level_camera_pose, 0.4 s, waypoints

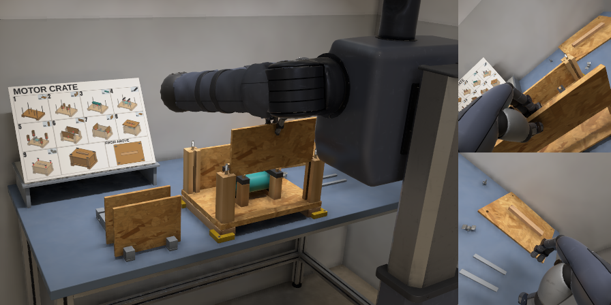R 452 537 1742, 0 100 0, -48 0 88, 63, tips 15 8 124, 24 85 125, 6 85 125, -10 40 66, -21 39 59. L 151 435 1380, -4 100 8, 46 9 -88, 4, tips 13 -38 125, 21 -57 126, 3 -56 126, -10 -40 66, -22 -39 60. Base. Camera 737, 2 35 94, 100 -4 0
R613634685500600500452500588063t500500500i500500500m500500500r500500500l500500500 L538609595496600508546509412004t500500500i500500500m500500500r500500500l500500500 B500500500

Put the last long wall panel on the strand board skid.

Rm500499500r500500499 L539627596495600506546507412000t500485495i499507498m500507497
